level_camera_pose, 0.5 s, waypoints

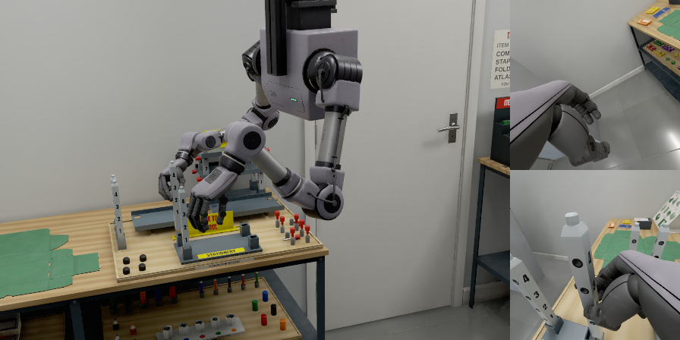R -303 697 1895, 19 78 -59, -96 2 -29, 14, tips 14 30 124, 21 58 126, 5 59 125, -12 43 56, -28 40 51. L -131 553 1315, 0 100 0, 88 0 47, 38, tips 15 -21 124, 23 -73 125, 5 -73 125, -13 -74 122, -34 -74 109. Base. Camera 1738, -1 31 95, 100 4 0
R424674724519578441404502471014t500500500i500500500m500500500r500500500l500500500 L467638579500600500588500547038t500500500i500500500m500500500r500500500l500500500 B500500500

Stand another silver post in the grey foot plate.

R427675722518577438404500472000t506538482i498478490m500483491l500499501 Lt500501500m500499500
